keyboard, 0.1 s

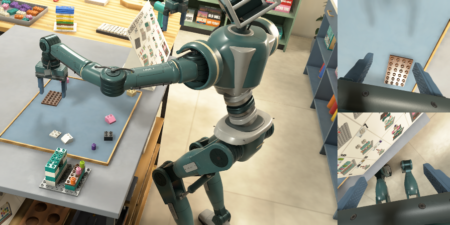R 119 730 1771, 0 100 0, 67 0 74, 110. L -340 897 1355, 1 100 0, -99 1 14, 78. Base. Camera 979, 7 57 82, 99 -13 0

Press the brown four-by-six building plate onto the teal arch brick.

L> a4 f7 w17
